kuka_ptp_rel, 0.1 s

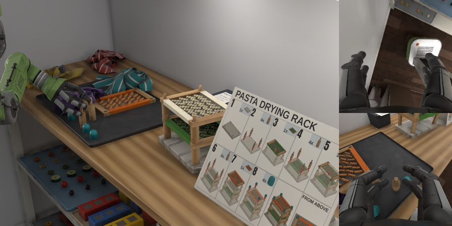R joints -38 -42 86 57 75 133 -53, 443 -172 86, 38 -73 -57, -89 -46 0, 33, tips 18 -24 147, 18 24 147, -18 24 147, -18 -25 147. L joints 55 -50 89 79 106 164 140, 246 437 68, 0 0 -100, 0 -100 0, 126, tips 18 74 147, 18 -74 147, -18 -74 147, -18 74 147. Torso joints 699. Base. Camera -744 -1438 803, 73 55 -41, 58 -81 -5

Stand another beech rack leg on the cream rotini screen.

R: PTP_REL {A1 0.01, A2 0.41, A3 -0.85, A4 0.71, A5 -0.21, A6 0.23, A7 -0.38}
R: GRIP(23.5)
R: SET_thumb({thumb_x 0.0, thumb_y 1.6, thumb_z 0.0})
R: SET_index({index_x 0.0, index_y -1.5, index_z 0.0})
R: SET_middle({middle_x 0.0, middle_y -1.7, middle_z 0.0})
R: SET_ring({ring_x 0.0, ring_y 1.6, ring_z 0.0})
L: PTP_REL {A1 0.00, A2 -0.71, A3 1.40, A4 -0.69, A5 0.09, A6 -0.09, A7 0.08}
SET_torso({t1 -3.2})
